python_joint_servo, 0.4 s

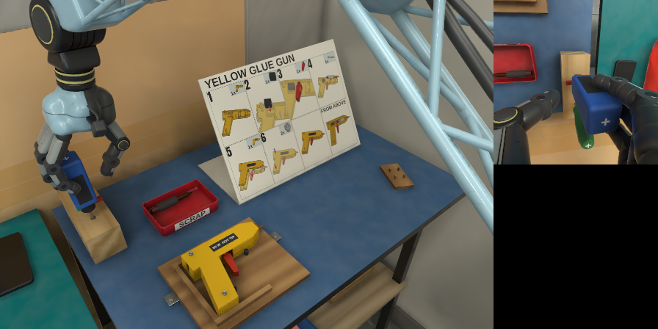R joints 12 49 22 74 -11 56 -73, 884 50 937, 4 13 -99, 14 98 13, 67, tips 0 -36 175, 30 33 177, 0 54 178, -30 37 177. Torso joints 473. Camera 233 230 1407, 59 -53 -60, -67 -74 -1
arm.servo_j([0.202, 0.863, 0.382, 1.294, -0.193, 0.984, -1.273])
arm.gripper.move(0.067)
arm.move_thumb(0.000, -0.036, 0.175)
arm.move_index(0.030, 0.033, 0.177)
arm.move_middle(0.000, 0.054, 0.178)
arm.move_ring(-0.030, 0.037, 0.177)
torso.move(0.473)

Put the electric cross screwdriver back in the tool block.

arm.servo_j([0.204, 0.863, 0.384, 1.293, -0.191, 0.984, -1.275])
arm.gripper.move(0.093)
arm.move_thumb(0.000, -0.049, 0.176)
arm.move_index(0.030, 0.062, 0.176)
arm.move_middle(0.000, 0.065, 0.177)
arm.move_ring(-0.030, 0.060, 0.176)
